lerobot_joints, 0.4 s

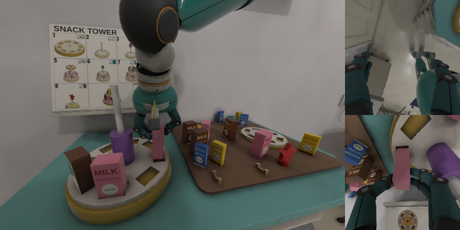R joints 111 58 -106 129 65 -77 36, 441 -182 123, 42 -23 -88, 45 89 -2, 25, tips 0 -21 145, 12 21 146, -12 21 146. L joints 93 103 -51 126 -60 101 -38, 312 326 322, 0 0 -100, 0 -100 0, 126, tips 0 75 145, 12 -74 147, -12 -74 147. Torso joints 468. Base. Head -35 18. Camera 184 -53 262, 78 -54 -31, -57 -82 0
{"right_j1.pos": 111.3, "right_j2.pos": 58.3, "right_j3.pos": -105.9, "right_j4.pos": 128.5, "right_j5.pos": 64.7, "right_j6.pos": -76.9, "right_j7.pos": 35.8, "right_grip.pos": 20, "right_thumb_x.pos": 0.0, "right_thumb_y.pos": -21.3, "right_thumb_z.pos": 145.2, "right_index_x.pos": 11.5, "right_index_y.pos": 21.0, "right_index_z.pos": 146.1, "right_middle_x.pos": -11.5, "right_middle_y.pos": 20.6, "right_middle_z.pos": 146.0, "left_j1.pos": 93.2, "left_j2.pos": 102.8, "left_j3.pos": -51.4, "left_j4.pos": 126.2, "left_j5.pos": -60.1, "left_j6.pos": 101.4, "left_j7.pos": -38.3, "left_grip.pos": 100, "left_thumb_x.pos": 0.0, "left_thumb_y.pos": 75.1, "left_thumb_z.pos": 145.4, "left_index_x.pos": 11.5, "left_index_y.pos": -74.1, "left_index_z.pos": 146.5, "left_middle_x.pos": -11.5, "left_middle_y.pos": -74.1, "left_middle_z.pos": 146.5, "t1.pos": 468.2, "forward.pos": 0.0, "left.pos": 0.0, "turn_left.pos": 0.0, "pan.pos": -34.8, "tilt.pos": 18.0}

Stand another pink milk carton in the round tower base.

{"right_j1.pos": 109.5, "right_j2.pos": 62.9, "right_j3.pos": -105.1, "right_j4.pos": 129.4, "right_j5.pos": 64.1, "right_j6.pos": -72.2, "right_j7.pos": 34.2, "right_grip.pos": 8, "right_thumb_x.pos": 0.0, "right_thumb_y.pos": -8.7, "right_thumb_z.pos": 140.4, "right_index_x.pos": 11.5, "right_index_y.pos": 10.7, "right_index_z.pos": 142.9, "right_middle_x.pos": -11.5, "right_middle_y.pos": 11.3, "right_middle_z.pos": 143.0, "left_j1.pos": 93.2, "left_j2.pos": 102.8, "left_j3.pos": -51.4, "left_j4.pos": 126.2, "left_j5.pos": -60.1, "left_j6.pos": 101.4, "left_j7.pos": -38.4, "left_grip.pos": 100, "left_thumb_x.pos": 0.0, "left_thumb_y.pos": 75.1, "left_thumb_z.pos": 145.4, "left_index_x.pos": 11.5, "left_index_y.pos": -74.1, "left_index_z.pos": 146.5, "left_middle_x.pos": -11.5, "left_middle_y.pos": -74.1, "left_middle_z.pos": 146.5, "t1.pos": 468.3, "forward.pos": -0.1, "left.pos": 0.0, "turn_left.pos": 0.0, "pan.pos": -34.7, "tilt.pos": 18.0}
